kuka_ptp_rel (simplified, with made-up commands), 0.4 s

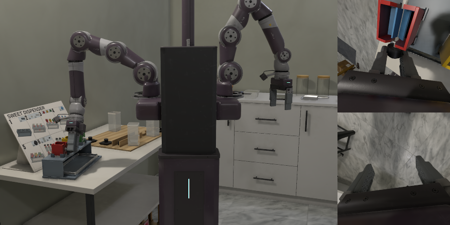R joints 92 -1 19 136 0 27 -25, 52 -416 299, 0 0 -100, 92 40 0, 94. L joints 88 54 7 120 -95 27 -91, -33 514 121, -45 5 -89, 88 -13 -46, 31. Torso joints 785. Base. Camera -1650 35 592, 98 3 -19, 3 -100 -1

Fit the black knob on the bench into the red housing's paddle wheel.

L: PTP_REL {A1 -0.04, A2 0.05, A3 -0.28, A4 -0.12, A5 0.70, A6 -0.03, A7 -0.74}
L: GRIP(22.5)
